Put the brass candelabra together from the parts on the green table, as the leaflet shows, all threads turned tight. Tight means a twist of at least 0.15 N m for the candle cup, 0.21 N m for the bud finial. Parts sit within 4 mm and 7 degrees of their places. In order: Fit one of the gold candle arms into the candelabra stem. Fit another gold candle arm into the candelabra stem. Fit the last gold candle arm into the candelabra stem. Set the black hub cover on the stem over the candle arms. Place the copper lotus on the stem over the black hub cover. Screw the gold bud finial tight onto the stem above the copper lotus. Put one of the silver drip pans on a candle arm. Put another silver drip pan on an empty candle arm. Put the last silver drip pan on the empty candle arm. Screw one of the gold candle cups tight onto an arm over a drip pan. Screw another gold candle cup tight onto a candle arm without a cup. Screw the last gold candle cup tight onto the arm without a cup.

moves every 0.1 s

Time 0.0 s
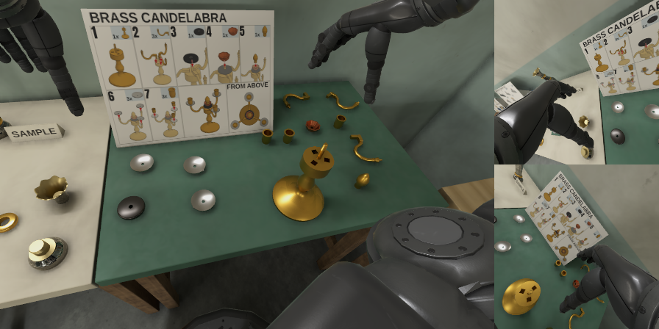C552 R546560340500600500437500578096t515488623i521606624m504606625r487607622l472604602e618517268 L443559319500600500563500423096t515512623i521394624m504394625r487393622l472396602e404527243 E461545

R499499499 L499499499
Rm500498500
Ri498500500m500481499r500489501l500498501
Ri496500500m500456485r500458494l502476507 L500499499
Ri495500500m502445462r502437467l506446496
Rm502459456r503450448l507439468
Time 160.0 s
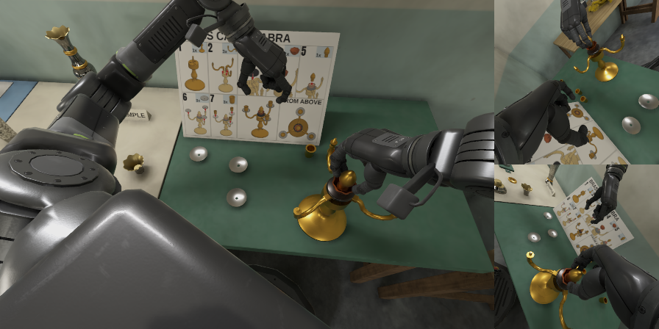C559 R544603300501600500447501585027t515526625i524568625m506568626r490540566l478539560e617529236 L506602351500600499408500539040t515491616i515416617m506456574r490460566l479461559e425588332 E535557

R501498500501465501500e508522497
R501498500501463501500e511545501
R501500500500461500500e510561506
R501500499500457500500e500558515
R500501499500450500500
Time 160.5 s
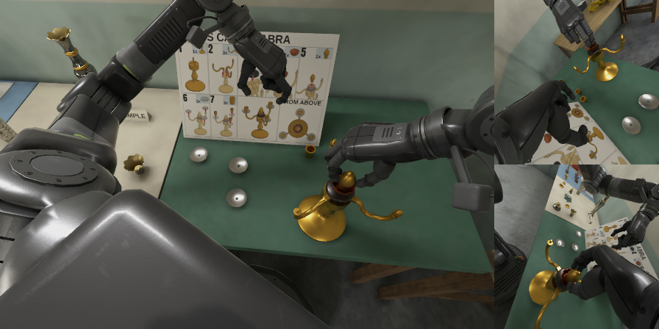C559 R544603300500600500407500538027t515526625i524568625m506568626r490540566l478539560e620549238 L506602351500600499408500540040t515491616i515416617m506456574r490460566l479461559e425588332 E535557

R500499500501444500500
R499498500501440500500
R499499499501439500500e468507543
R499499499500440499500e464496543
R500499499500440499500e462490540
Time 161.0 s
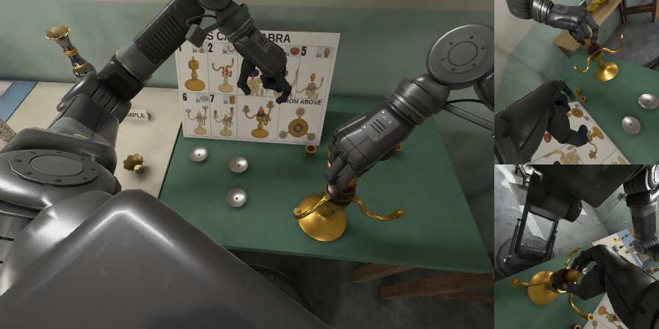C559 R544603300499600501416500445027t515526625i524568625m506568626r490540566l478539560e608556255 L506602351500600499408500539040t515491616i515416617m506456574r490460566l479461559e425588331 E535557

R500499499500439499500e460489537
R500499499501439499500t500505500i500497500m500495500e461476531
R501500499501439499500t500506500i500496501m500494500e463474526
R501499498501443498500t500506500m500494500
R501500498500453499500t500503499i500498499m500499499
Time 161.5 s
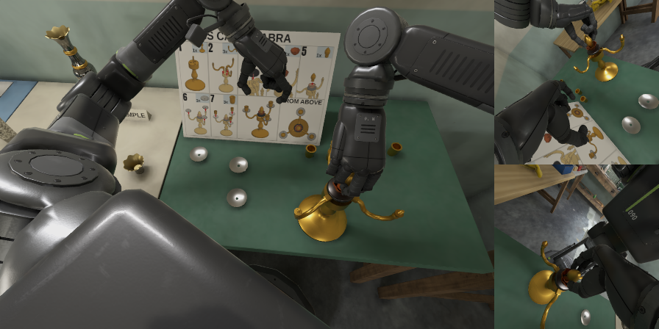C559 R544603300499600500501500400022t516528625i524566626m506564626r490540566l478539560e591548269 L507602351500600499408500539040t515491616i515416617m506456574r490460566l479461559e426588331 E535557

R501499499500470499500t500508497i499497498m500497498r500500499l501500499e486496508
R501500499500496500500t500513496i499495498m500495497r500500497l501500497
R501499499501520499500t500514496i499494498
R502499499501541500500m500494498r500500497l501500497e517503490
R501499499500554500500r500500497l501501497
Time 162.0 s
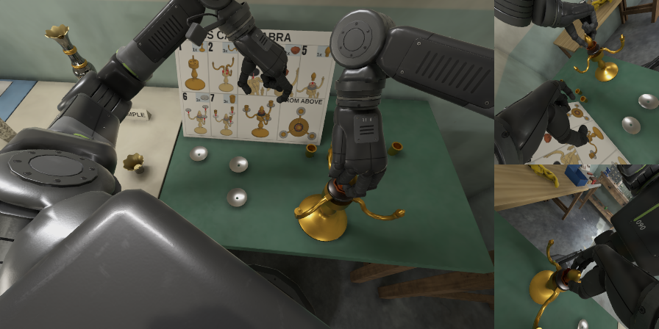C559 R544603300500600501501501400020t514530624i524565625m506564625r490540563l479539556e591548269 L507601351500600499408500539040t515491616i515416617m506456574r490460566l479461559e426588331 E535557

R501499498500560501500e532503478
R501499498500561501500r500500497l500500498
R501499498500561500500l500500498e539498465
R501499498500560500500t503512497r500501497l500500498
R501499498500561501500e535492460
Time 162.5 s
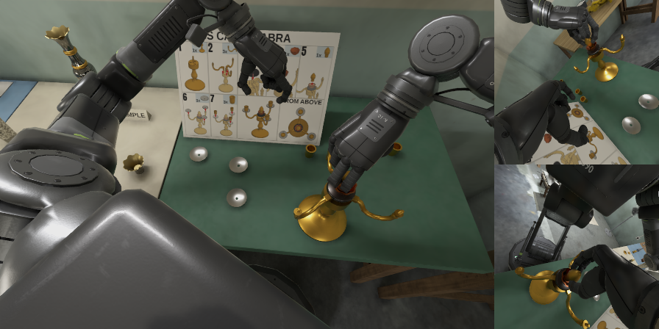C559 R544603300501600500422501437020t514530624i524565625m506565625r490540559l479540553e607549255 L507602351500600499408500540040t515491616i515416617m506456574r490460566l479461559e426588331 E535557

R501499498501561501500
R501499498501561501500r500501498l500501499
R500499498501558501500e519471463
R500499498501550501500
R500499498500542500500i499494499r499501499l500501499
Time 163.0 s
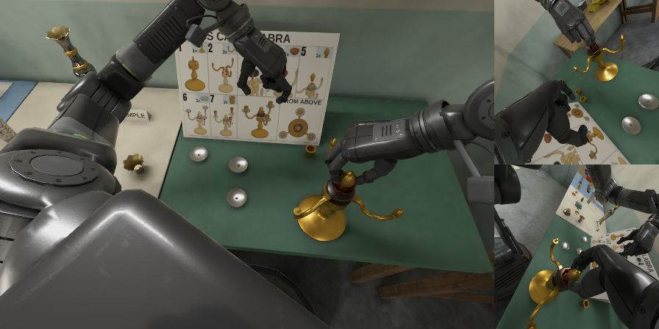C559 R544603301501600500407500537020t515530624i524566625m506565625r490542556l479541551e619538238 L506602351500600499408500540040t515491616i515416617m506456574r490460566l479461559e425588332 E535557

R500499498500538500500
R500499498501535500500
R499499497500532501500
R499499497500530501500e495491501
R499500498500530501500e505517503
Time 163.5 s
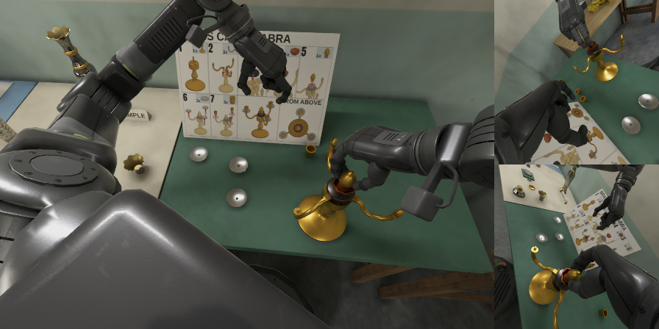C559 R544603300500600500441500581020t515530624i524565625m506565625r490543556l478542551e615522236 L506602351500600499408500539040t515491616i515416617m506456574r490460566l479461559e426588332 E535557

R499500498500538500500e510539510
R500499498500548500500
R499499499500556500500
R499499499500559500500
R499499499500561500500
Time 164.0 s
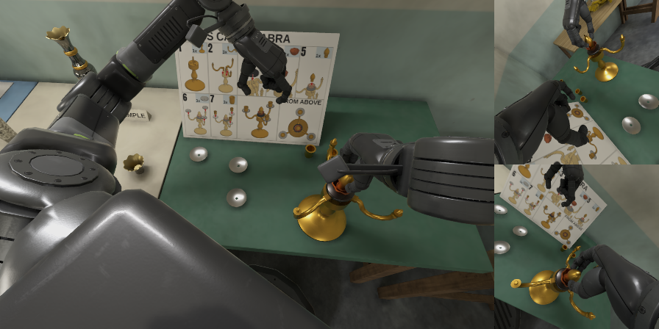C559 R544603300500600500516500599020t515530624i524565625m506564625r490543556l478542551e611533247 L506602351500600499408500540040t515491616i515416617m506456574r490460566l479461559e426588332 E535557

R499499499500561500500e456499548
R499499499500561499500e452494544
R500499499499561499500e453495537
R500499499499561499500e456495530
R500499500500560500500t503512497e469516525
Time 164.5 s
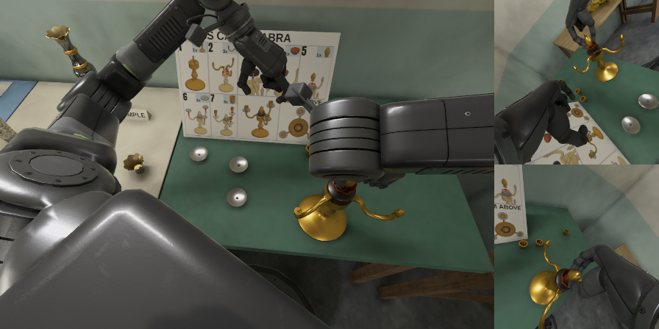C559 R544603300500600501592500540020t514530624i524565625m506564625r490543556l478542551e591531266 L507601351500600499408500539040t515491616i515416617m506456574r490460566l479461559e426588332 E535557

R500499499500553500500t502505499i499498499m500497499e481527519
R500500499499543500500t501500500i500501500m500500499
R500499499499526500500t501499500i500501500m500501500
R500499499499512500500t501499500i500502500m500502500
Rt501498500i500503500m500502500
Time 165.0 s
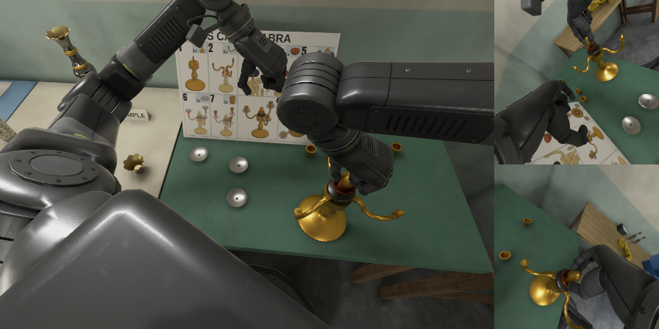C559 R544603300501600501598500481024t514527625i524567625m506567626r490543556l478542551e586539271 L507602351500600499408500540040t515491616i515416617m506456574r490460566l479461559e426588331 E535557

hold
Ri500501500
Ri500499500r500500503l500499503
Rr500499503
R500499498500492500500r500498507l501498506
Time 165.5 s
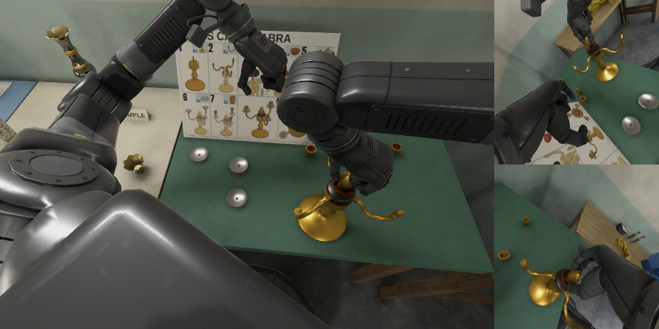C559 R544603300500600501598500480027t514526625i524568625m506568625r490542558l478541553e586539271 L507602351500600499408500540040t515491616i515416617m506456574r490460566l479461559e426588331 E535557

R500499498500481500500r500500504l501499503
R501499498500466500500r500499503e509487492
R501499498500453501500r500500502l500500502
R501499498500444500500e524483480
R501499498500441500500r500500502
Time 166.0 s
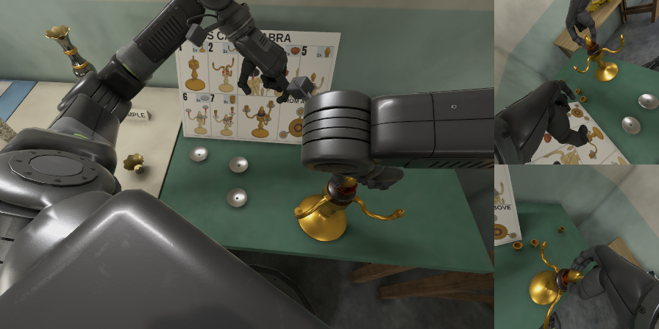C559 R544603300500600500588500548027t514526625i524568625m506568625r490541564l478539558e592534266 L507601351500600499408500539040t515491616i515416617m506456574r490460566l479461559e426588331 E535557

R501499498500440500500r500500502l501500502e535489468
R500498498500441500500
R500499498500441500500e542499457
R501499498500441500500r500499501
R501499498501444501500e535504454
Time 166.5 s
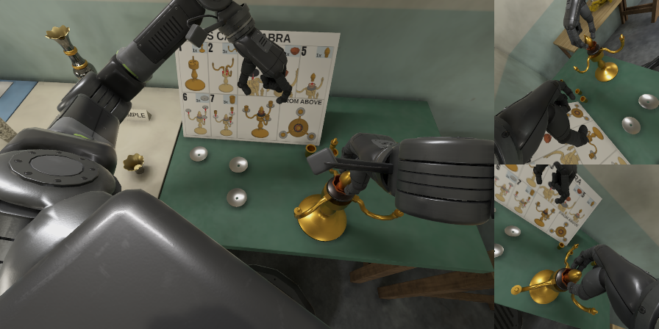C559 R544603300501600500507500600027t514526625i524568625m506568625r490540566l479539559e611532248 L507602351500600499408500539040t515491616i515416617m506456574r490460566l479461559e426588332 E535557

R501499498501447501500
R501499499500452501500
R501499500500458501500
R501498500500463501500
R501499500501466500500
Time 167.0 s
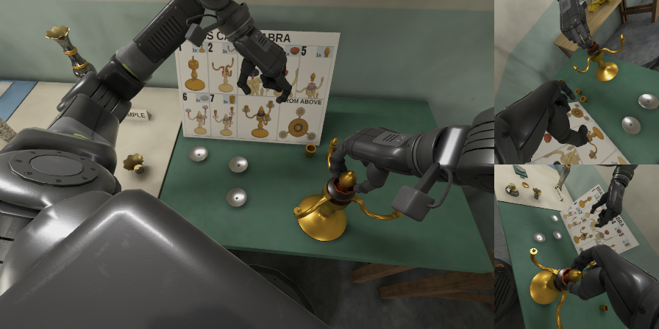C559 R544603300500600500438500579027t514526625i524568625m506568625r490540566l479539559e618531235 L506601351500600499408500539040t515491616i515416617m506456574r490460566l479461559e426588332 E535557

R501499500501465500500e506522500
R500499500501464500500e508542504
R500499499500463501500e506555508
R501499499500457500500e498555516
R501500499500449500500
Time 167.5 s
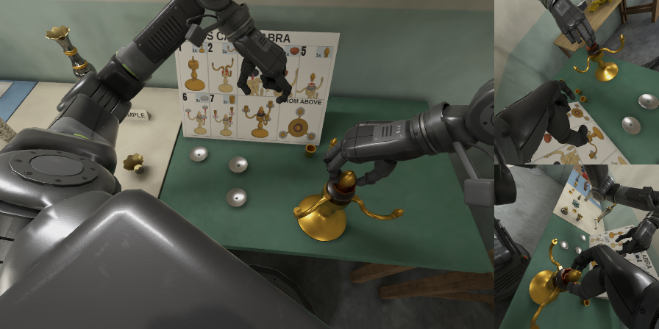C559 R544603300500600500403500526027t514526625i524568625m506568625r490540566l479539559e620550238 L506602351500600499408500539040t515491616i515416617m506456574r490460566l479461559e425588332 E535557

R500499499500443500500
R499499499500440500500
R499499499501440500500e467505543
R499499499501440500500e464495542
R500499499501440499500e462489539
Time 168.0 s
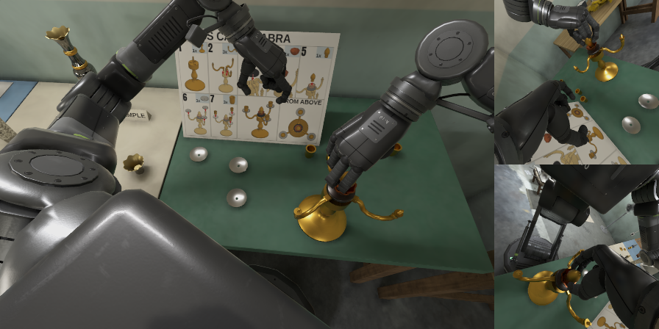C559 R544603300499600500425499434027t514526625i524568625m506568625r490540566l479539559e607557256 L506602351500600499408500539040t515491616i515416617m506456574r490460566l479461559e426588331 E535557

R500499499501439499500e460488537
R500499499501440498500e460474532
R500500499501441498500t501502500m500499500e461457525
R501499498501441498500t501506500i500495500m500495500
R501499498500441499500
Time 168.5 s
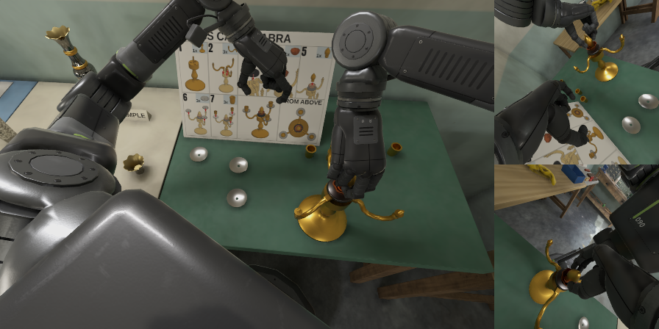C559 R544603300500600501516501401023t516528625i524566626m506565625r490540566l479539559e590544269 L507602351500600499408500540040t515491616i515416617m506456574r490460566l479461559e426588331 E535557

R500500498500447500500t500501500i500495500m500495500
R500500499500458500500t499504499i500499500m500499500e487493506
R500500499500480500500t499509497i499496498m500497498r500500498l500500499
R500499499500505499500t500514496i499494498m500495498r500500497l500500497
R501500499500529500500t499511497i499495498m500496498r500500497
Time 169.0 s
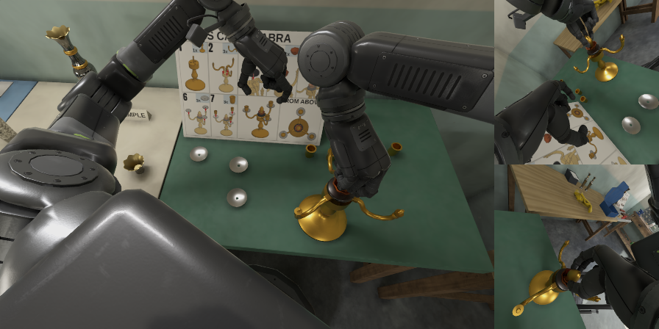C559 R544603300500600500555500416021t516529624i524565625m506564625r490540564l479539558e585542272 L507602351500600499408500540040t515491616i515416617m506456574r490460566l479461559e426588332 E535557

R501499499500547500500t500510498i499495499r500500497l501501497e512504494
R501499498500556501500r500500497e518500490
R501499498501558500500t503510497m500495498r500500497l501501498
R501500498501558500500r500500497l500500498
R501500498500558500500t503512497i499494499m500494498l500500498
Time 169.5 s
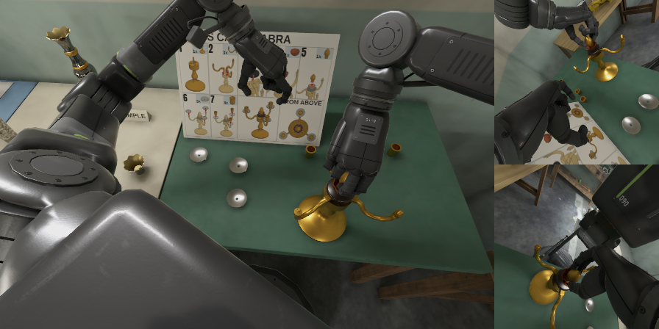C559 R544604300501600501462501407020t514529624i524565625m506564625r490540560l479540554e595545266 L507602351500600499408500540040t515491616i515416617m506456574r490460566l479461559e426588331 E535557

R501499498500559501500t504513496i499494498r500501497l500500498e537505471
R501499498500559501500t504514496l500501498
R501500498500559501500e536494462
R501499498500559500500r500501499l500501499
R501499497501559500500e527481460
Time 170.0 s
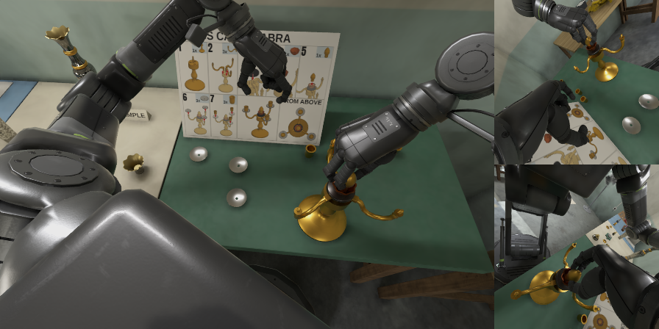C559 R544603300501600499402500481020t514529624i524565625m506564625r490541557l478542552e612544250 L506602351500600499408500540040t515491616i515416617m506456574r490460566l479461559e426588331 E535557

R500500497501558500500
R500499497501553501500t504513497r500501499e511463468
R500499497501547501500
R500500498501541500500
R499500498501532500500
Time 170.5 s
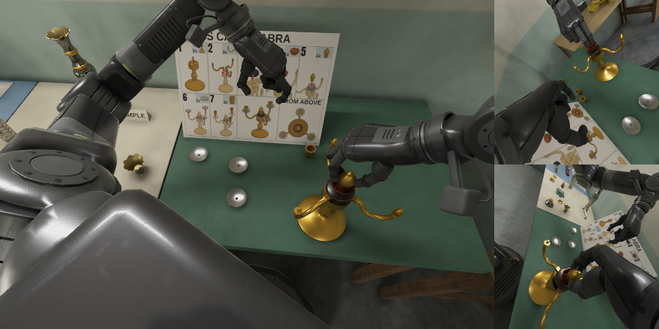C559 R544604300500600500419500558020t515529624i524565625m506564625r490542556l478542551e615526237 L506602351500600499408500540040t515491616i515416617m506456574r490460566l479461559e425588332 E535557

R499499498500522500500
R499499498500514500500e474462504
R499500498500511500500e469461506
R499500498500510499500
R499500497500510499500
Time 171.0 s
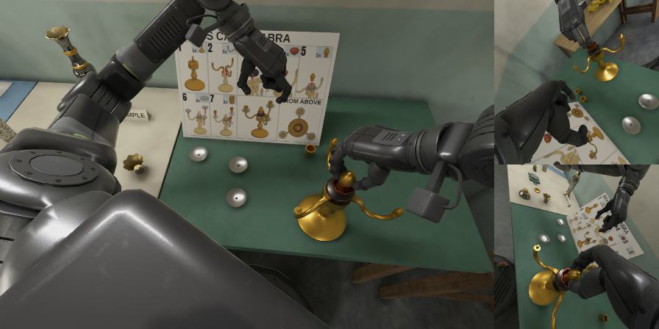C559 R544604300500600500435500576020t514529624i524564625m506564625r490542556l478542551e602506238 L506602351500600499408500540040t515491616i515416617m506456574r490460566l479461559e425588332 E535557

R498501494498509500500t505514497r499501500e476479505
R499500496499509500500e512510497
R501500498500510500500e536529493
R502500499501511500500
R500499498501511500500
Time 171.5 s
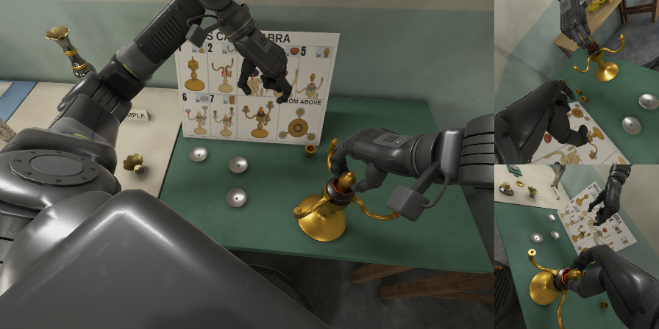C559 R544604300500600500446500584020t516530625i524565625m506565625r490543556l478542551e602506238 L506602351500600499408500540040t515491616i515416617m506456574r490460566l479461559e425588331 E535557

R499500498500515499500t504512496i498492498m500492497
R499501498500528499500e511522507
R499500498500542500500
R499500498501553500500e489513528
R499500498500557500500
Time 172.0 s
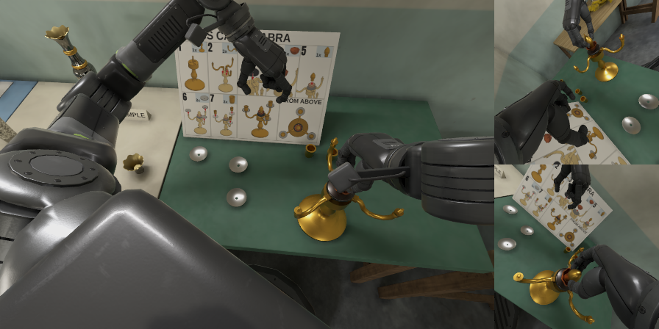C559 R544603300499600500505500600020t515530624i524565625m506565625r490543556l478542551e605515243 L506601351500600499408500539040t515491616i515416617m506456574r490460566l479461559e425588332 E535557

R499500499500559500500e460499543
R499500499500558500500t504510498i499495499m500494498
R500500498500549499500t503504499i500498499m500498499
R501500497499539499500t502500500i500502500m499500500e470502524
R502500497499523499500t501499500i500503500m499500500
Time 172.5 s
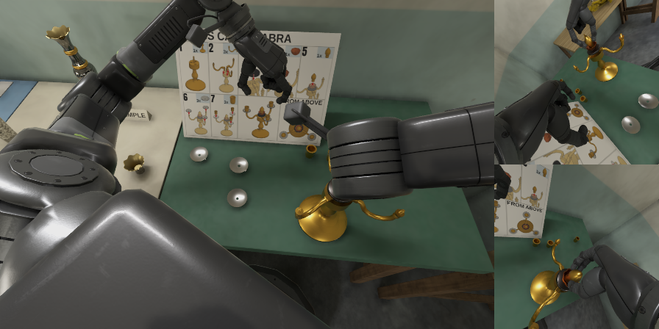C559 R544604300499600500576500565022t515529624i524566625m506567626r490543556l478542551e590515259 L507602351500600499408500539040t515491616i515416617m506456574r490460566l479461559e426588331 E535557

R501499497t500498500i500503500m500500499
Rm500501500
hold
Ri499500500
hold
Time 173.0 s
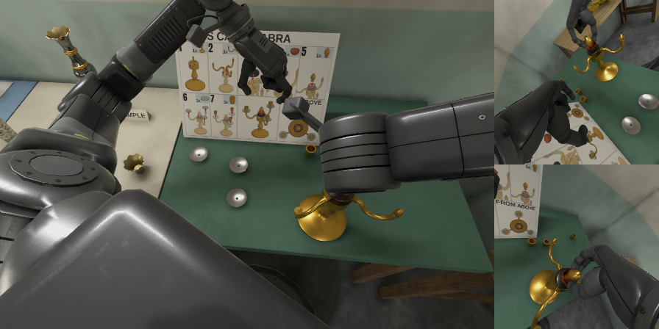C559 R544604300500600500578500563026t515527624i524568625m506568625r490543556l478542551e587515260 L507602351500600499408500540040t515491616i515416617m506456574r490460566l479461559e426588332 E535557

R500499499500499500500
R501499499500491500500
R501499498500480500500
R501499498500465500500
R501498498500453500500t500499500r500499502l500499502e534500471
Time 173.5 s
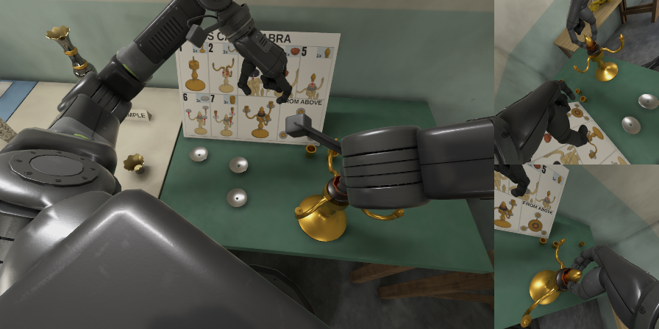C559 R544604300500600500554500584026t515527624i523568625m506568625r490543556l478542551e593515256 L507602351500600499408500539040t515491616i515416617m506456574r490460566l479461559e426588331 E535557

R501498499500447500500
R501498499501445500500t500502500m501497500r500498509l501498508e537502461
R501499499501446501500t500505500i500496500m501495500l501498507
R501499498500447501500m500495500e517492469
R500498499500454501500t500501500i500501500m500499499
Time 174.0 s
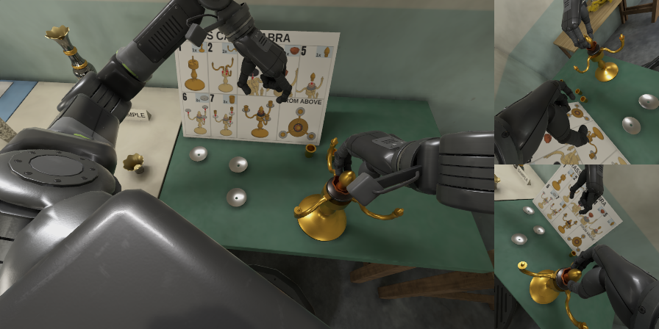C559 R544604300500600499476501597022t515529625i524567625m506566626r490540565l478539559e607515240 L506601351500600499408500539040t515491616i515416617m506456574r490460566l479461559e425588332 E535557

R499497499501465500500t500504498i500499499m500497498l500500499e498487490
R498498499501487500500t500510497i499496499m500495498r500500497l501500497
R499498498500509500500m500494498
R500499498500530500500t501512497r500500497l501501497
R500499499500544500500t502512497i500496499m500493498r500500497l501501497
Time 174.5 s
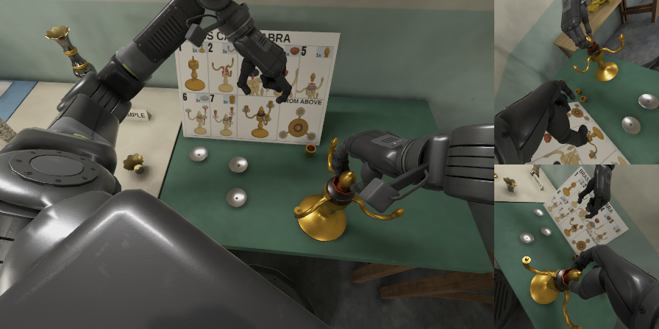C559 R544604300501600499471501596021t513530624i523566625m506567626r490540562l479539556e609515238 L506602351500600499408500539040t515491616i515416617m506456574r490460566l479461559e425588332 E535557

R500499499501553500500m500492497e486509529
R499499499501556500500t504511497r500500497l500500498
R499499500501557500500r500501497l500500498e462496541
R499499499501556500500t507509498r500500498
R498499499501549499500t505504500i500498500m500498500r500500501
